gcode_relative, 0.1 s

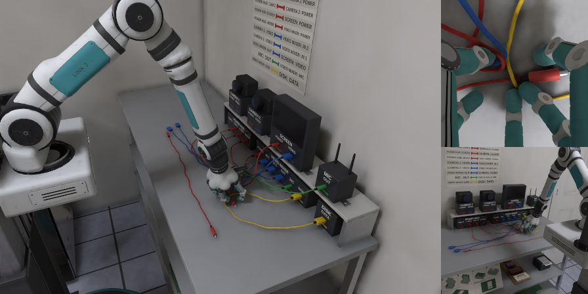R 569 -14 20, 28 15 -95, -90 -31 -31, 28, tips 0 -44 147, 42 -14 147, 8 9 147, -7 8 147, -42 -14 147. Base. Camera 206 -791 755, 34 78 -53, 92 -40 0

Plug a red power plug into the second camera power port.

G91 G1 X0.0 Y0.0 Z4.1 A0.0 B0.0 C0.0 S26.4
